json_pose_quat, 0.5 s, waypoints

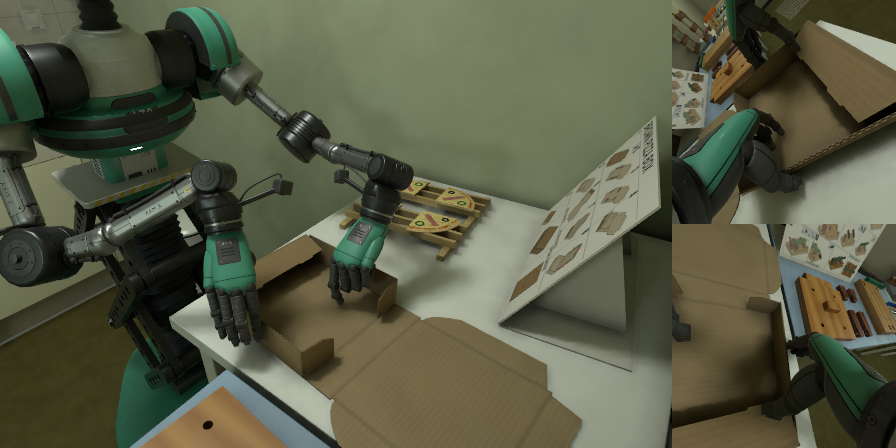R 487 -61 850, -12 12 -99, 81 -56 -16, 95, tips 18 -4 124, 21 106 124, 4 106 125, -13 107 121, -28 104 102. L 558 119 819, 1 8 -100, -1 100 8, 45, tips 15 -5 123, 15 -86 124, 6 -44 74, -10 -40 66, -21 -39 59. Base. Camera 968 -350 1317, -60 62 -50, 74 67 -4
{"right": {"position": [0.487, -0.061, 0.850], "rotation": [0.081, -0.883, -0.463, 0.023], "gripper": 0.095, "thumb": [0.018, -0.004, 0.124], "index": [0.021, 0.106, 0.124], "middle": [0.004, 0.106, 0.125], "ring": [-0.013, 0.107, 0.121], "little": [-0.028, 0.104, 0.102]}, "left": {"position": [0.558, 0.119, 0.819], "rotation": [0.004, -0.005, 0.999, 0.040], "gripper": 0.045, "thumb": [0.015, -0.005, 0.123], "index": [0.015, -0.086, 0.124], "middle": [0.006, -0.044, 0.074], "ring": [-0.010, -0.040, 0.066], "little": [-0.021, -0.039, 0.059]}, "base": [0.000, 0.000, 0.000]}

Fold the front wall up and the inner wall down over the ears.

{"right": {"position": [0.468, -0.064, 0.868], "rotation": [0.184, -0.855, -0.484, 0.018], "gripper": 0.096, "thumb": [0.019, -0.008, 0.123], "ring": [-0.013, 0.106, 0.121]}, "left": {"position": [0.555, 0.115, 0.805], "rotation": [-0.004, -0.001, 0.998, 0.057], "gripper": 0.051, "thumb": [0.011, -0.005, 0.123], "index": [0.018, -0.099, 0.123], "ring": [-0.010, -0.040, 0.065]}}
